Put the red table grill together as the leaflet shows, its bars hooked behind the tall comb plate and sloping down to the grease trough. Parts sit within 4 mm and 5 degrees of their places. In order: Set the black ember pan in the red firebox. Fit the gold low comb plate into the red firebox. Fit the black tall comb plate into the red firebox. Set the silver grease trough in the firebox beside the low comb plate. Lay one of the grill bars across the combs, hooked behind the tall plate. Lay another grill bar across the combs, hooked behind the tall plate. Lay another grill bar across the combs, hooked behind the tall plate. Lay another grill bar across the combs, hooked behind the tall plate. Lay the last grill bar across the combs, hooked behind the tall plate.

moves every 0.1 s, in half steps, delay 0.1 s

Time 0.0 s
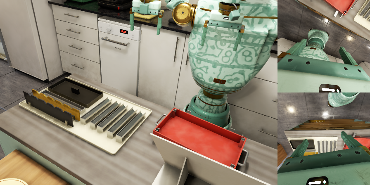C535 R510582488500600500594500467110e514515559 L580582450501600500406500533110e648527427

hold
B500497504
B500489514
R498500501 L498500501 B500478527
B500469540
B500462549
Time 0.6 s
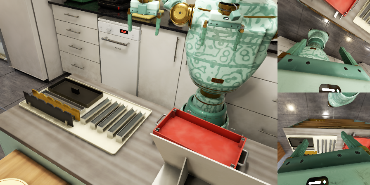C535 R507582484500600500596500472110e508515556 L578582450500600500404500528110e648527429

B500456556
B500455557
B500455556
B500460551
B500467541
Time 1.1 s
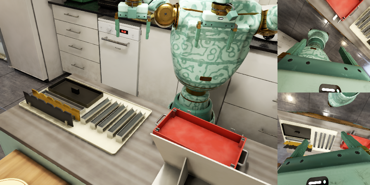C535 R495582469500600501600500492110e484515540 L572582449501600501400500508110e645527442

B500477529
B500488515
hold
hold
L503498501
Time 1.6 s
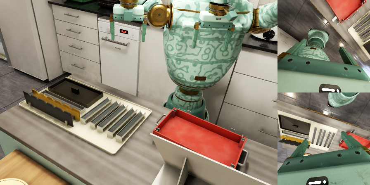C535 R493582462500600501600500499110e473515531 L571582448500600501400500501110e643527448

hold
hold
hold
hold
R496498499500498500500
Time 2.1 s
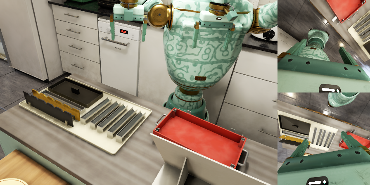C535 R493582462500600501600500499110e473515531 L571582448500600501400500501110e643527448

R480496498497494499500
R456494494494486500500e485522518
R428494493489476499500e477534527
R404498497488466502500e469548534
R382506502487460505500e461562535
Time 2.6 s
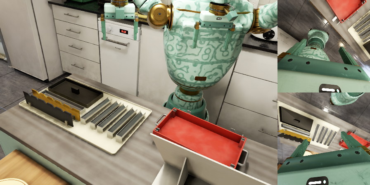C535 R482581461502600495599499512110e470519534 L571582448500600501400500501110e643527448

R368522509489452506500e458574531
R364540517494448508500
R367556525501444508500
R382568526505442509500e463580504
R397574527509442508500e467578497
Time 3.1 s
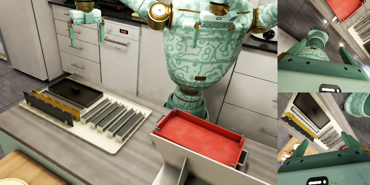C535 R449590464502599490584504554110e460539541 L571582448500600501400500501110e643527448

R415572525511446507500e473568490
R435564520511454507500e481552488
R455550516511462507500e485540488
R470534512508474506500e490528489
R486516507505488502500
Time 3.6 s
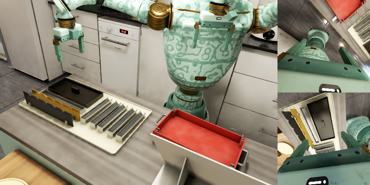C535 R431606469501600499554501584110e453555539 L571582448500600501400500501110e643527448

R494506502503496501500
R500498500
hold
hold
R501500502
E498500
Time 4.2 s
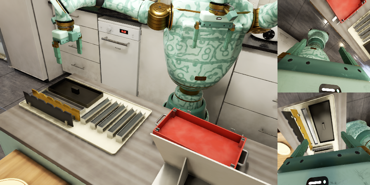C535 R430608469500600500551500586110e452556538 L571582448500600501400500501110e643527448

E482500
E457500
E436500
E431500
E449500
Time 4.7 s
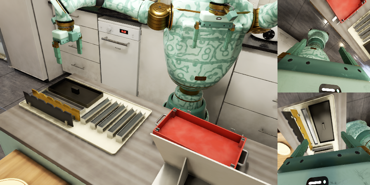C535 R430608469500600500551500586110e453556538 L571582448500600501400500501110e643527448

hold
hold
hold
hold
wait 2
R501508502500500500460
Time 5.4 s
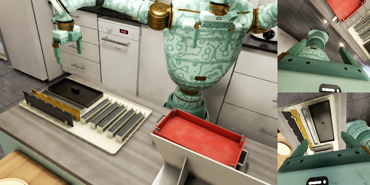C535 R430608469500600500551500586110e453556538 L571582448500600501400500501110e643527448

R501522502500500500460
R503544500500500500460
R506564501500500500460
R507582502
R507594502498502501500
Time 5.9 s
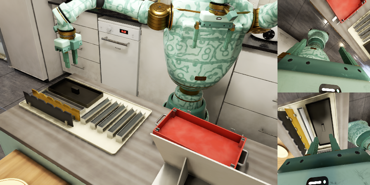C535 R430619470500600501551499586034e452558538 L571582448500600501400500501110e643527448

R504588502e496522498
R504574502
R501550502
R501532502
R501514502
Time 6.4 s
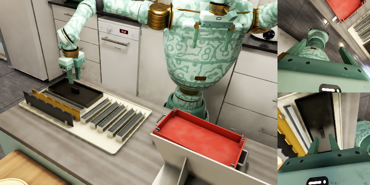C535 R431638470500600500552500586034e451562537 L571582448500600501400500501110e643527448

hold
hold
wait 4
R496510495
R494520489
R496532491501498502500
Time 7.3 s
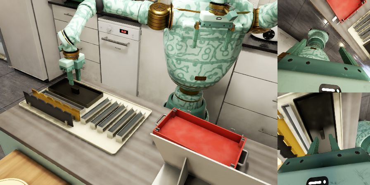C535 R431640470500600500552500586034e451563536 L571582448500600501400500501110e643527448

R498536497
R500536500500500500500
R500534500
R500528500
R501518502
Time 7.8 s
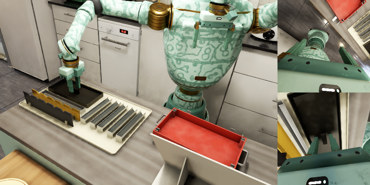C535 R430649468500600500551500586034e450565531 L571582448500600501400500501110e643527448

R501508502
hold
hold
R500498500500500500466
hold
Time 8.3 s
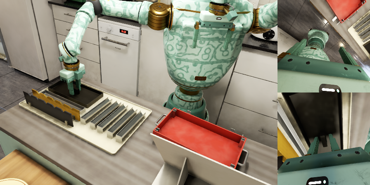C535 R430651468500600500551500586034e449565531 L571582448500600501400500501110e643527448

hold
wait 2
R501488502
R501474502
R500446500e506494521
R508426497e506494521
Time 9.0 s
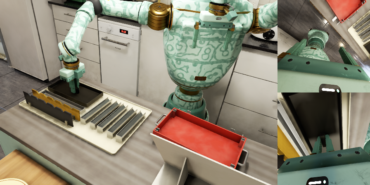C535 R430649468500600500551500586014e450564531 L570582448501600501400501501110e643527448

R531424482
R558438464
R582462449500502500500
R596484441
R599496439
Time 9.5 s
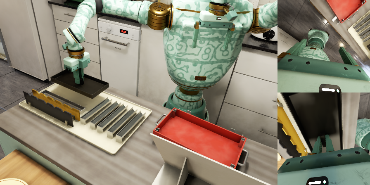C535 R441634462499600500552500585014e450563532 L571582448501600501400501501110e643527448

R601498438499500498500
R602496439
R600496440499502498500
R599496442
R600498440
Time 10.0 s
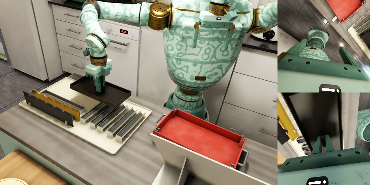C535 R466634446499600500553500585014e448568515 L571582448501600501400501501110e643527448

R597498440
R597496440e518530404
R600496440499502498500e528528400
R597494440e534524402
R599498442
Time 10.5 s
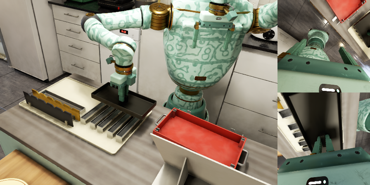C535 R492633431499600500554500584014e452577490 L571582448501600501400501501110e643527448

R599496442
R600496443500502500500
R599496442
R599496442
R597496443
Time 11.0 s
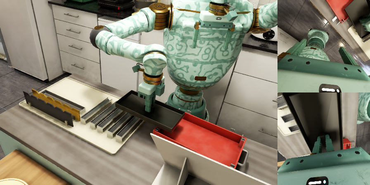C535 R518633415499600501555500583014e466582465 L571582448501600501400501501110e643527448

R599496442499502498500
R599496442
R599496442
R596496441497500500500
R586496448
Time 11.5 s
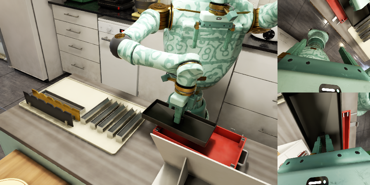C535 R541633401500600501556499583014e489582446 L571582448501600501400501501110e643527448

R571498458497502500500
R545504474
R522510486
R506510495
hold
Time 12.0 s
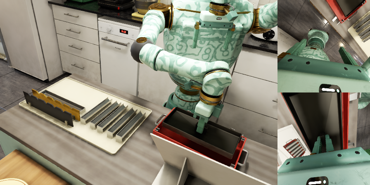C535 R559634390499600500557500582014e507582439 L571582448500600501400500501110e643527448

hold
hold
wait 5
R498494501
hold
hold
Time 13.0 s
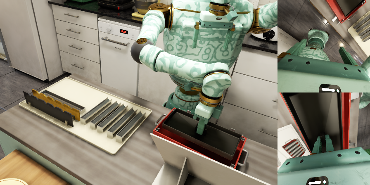C535 R559635390500600500557500582014e507583440 L571582448500600501400500501110e643527448

hold
R502506506500500497500
R501516512
R500526510502500499500
R499530506
R501532502
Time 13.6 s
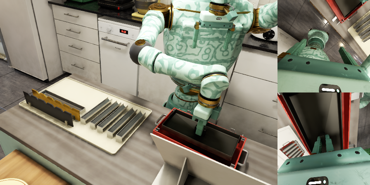C535 R559638391501600500557499582014e505585440 L571582448500600501400500501110e643527448

R500528500
R501522502
R498514501
hold
hold
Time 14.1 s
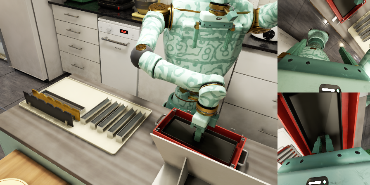C535 R559645391501600501557499582014e506589441 L571582448500600501400500501110e643527448

R501496502
R501498502
hold
hold
hold
R501498502499500498516
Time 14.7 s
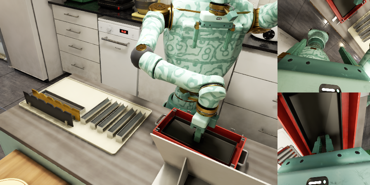C535 R559646391500600501557499582014e507589441 L571582448500600501400500501110e643527448

hold
hold
hold
R498494501
R498482501
R500462500
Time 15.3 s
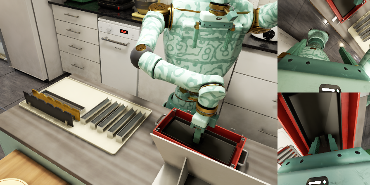C535 R559645392501600500557499582030e506589441 L571582448500600501400500501110e643527448

R501438502
R480432507
R443448520
R410472530500500500492
R393488534
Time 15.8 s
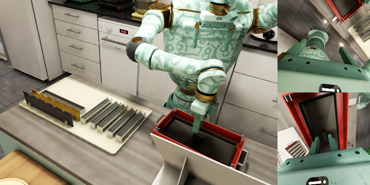C535 R555633393501600500557499582030e500582441 L571582448500600501400500501110e643527448

R392498536503498500500
R390502537
R391502538501498502500
R389502538
R387502539e430506570
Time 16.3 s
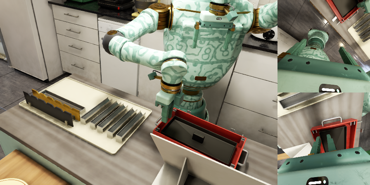C535 R530631401501600500556499583022e477581454 L571582448500600501400500501110e643527448

R389502538503498500500
R390502537
R390502537501498502500
R391502538
R389502538
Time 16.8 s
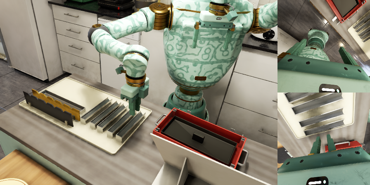C535 R498632411501600500555499584022e460581473 L571582448500600501400500501110e643527448

R390500537
R390500537500498500500
R393500537
R390502537
R390500537500498503500
